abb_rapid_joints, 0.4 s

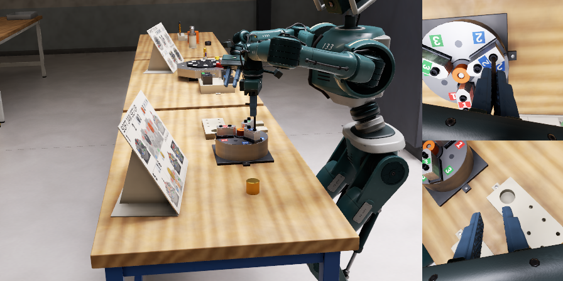R joints 103 91 -100 119 -66 60 -37, 402 -302 199, 31 55 -77, 86 -50 -1, 26. L joints 107 23 -101 112 103 -81 -111, 367 41 175, 0 1 -100, 30 95 1, 6. Torso joints 371. Base. Camera 671 1836 692, -8 -94 -32, -100 9 -2
T_ROB_R: MoveAbsJ [103.4,91.4,-100.4,119.3,-65.8,60.2,-37.2], vmax, fine, tool0;
T_ROB_R: g_MoveTo 26.0;
T_ROB_L: MoveAbsJ [107.0,23.4,-101.0,112.5,103.3,-80.9,-111.1], vmax, fine, tool0;
T_ROB_L: g_MoveTo 5.6;
Set_torso [370.8];
Set_base [0.0,0.0,0.0];

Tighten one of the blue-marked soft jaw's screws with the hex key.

T_ROB_R: MoveAbsJ [103.5,91.4,-100.4,119.3,-65.8,60.3,-37.2], vmax, fine, tool0;
T_ROB_L: MoveAbsJ [104.3,23.8,-97.3,112.7,101.6,-83.5,-152.6], vmax, fine, tool0;
T_ROB_L: g_MoveTo 0.0;
Set_base [-0.1,0.1,0.0];
